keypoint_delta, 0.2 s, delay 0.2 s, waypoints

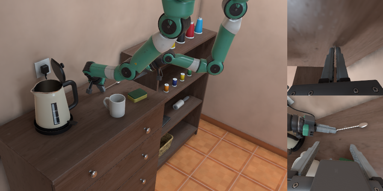R -33 782 1371, -80 59 8, 47 54 70, 80. L -183 879 1383, 16 82 55, -96 0 27, 4. Base. Camera 902, 3 55 84, 100 -5 0

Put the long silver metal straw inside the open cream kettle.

R499498500501502500502502500 L467401495495508486479517476 B500500500
